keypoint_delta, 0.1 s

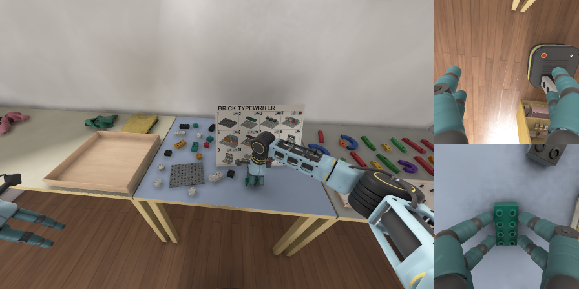R 162 571 397, 0 100 0, 4 0 100, 32, tips 19 -25 130, 19 23 130, -19 23 130, -19 -23 130. L -456 399 122, 0 100 0, 100 0 3, 112, tips 19 66 131, 19 -66 131, -19 -66 131, -19 66 131. Base. Camera 599, 0 67 74, 100 0 0

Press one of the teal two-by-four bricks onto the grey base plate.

R500504500501501517500501482t500505499i500495499m500495499r500505499 L500500500
